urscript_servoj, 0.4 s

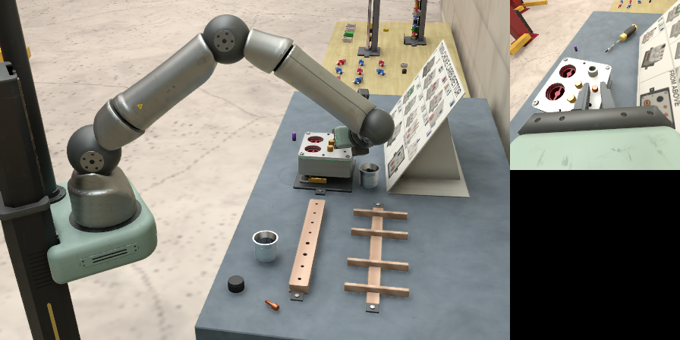R joints 18 48 -16 81 67 86 49, 631 -111 103, 24 81 -54, 96 -29 -1, 19. Torso joints 478. Base. Camera -150 -1234 746, 37 80 -47, 90 -44 -4
servoj([0.3196, 0.8340, -0.2830, 1.4083, 1.1625, 1.5043, 0.8561])
rq_move(211)
set_torso([0.478])
set_base([0.000, 0.000, 0.0000])

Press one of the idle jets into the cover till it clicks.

servoj([0.1796, 0.7591, -0.3869, 1.4219, 0.9915, 1.3581, 0.9679])
set_base([0.000, 0.000, 0.0001])
